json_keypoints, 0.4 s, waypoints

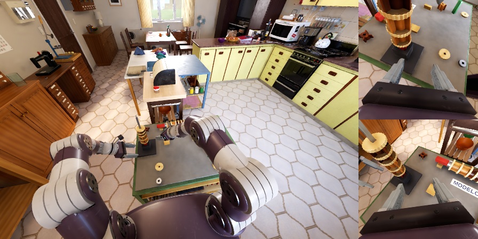R 542 2 191, 54 47 -70, 66 -75 0, 74. L 493 199 120, 19 -69 -69, -96 -26 0, 71. Base. Camera 22 -15 837, 70 -14 -71, -19 -98 0
{"right": {"points": [477.2, -54.8, 274.4, 511.4, 36.9, 190.5, 573.1, -33.7, 190.9]}, "left": {"points": [470.4, 282.4, 203.8, 449.0, 187.1, 120.5, 536.8, 211.0, 120.4]}, "base": [0.0, 0.0, 0.000]}

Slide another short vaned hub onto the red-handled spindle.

{"right": {"points": [490.9, -186.0, 235.5, 527.6, -95.3, 151.8, 587.1, -167.7, 151.8]}, "left": {"points": [575.7, 292.3, 169.2, 595.0, 190.1, 94.1, 669.0, 243.0, 96.2]}, "base": [0.1, 0.0, 0.000]}
